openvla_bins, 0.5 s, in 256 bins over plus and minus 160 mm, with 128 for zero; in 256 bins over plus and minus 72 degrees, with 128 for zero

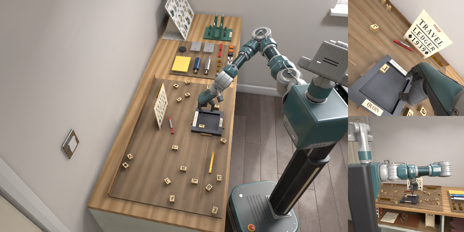R 180 -32 1468, 21 65 73, -97 6 22, 23, tips 15 21 125, 15 73 126, 6 43 73, -10 40 66, -21 39 59. Base. Camera 2030, -2 -66 -75

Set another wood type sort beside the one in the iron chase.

170 51 194 127 117 112 61 128 128 128 128 128 128 128 128 129 128 128 128 128 128 128 128 128 128
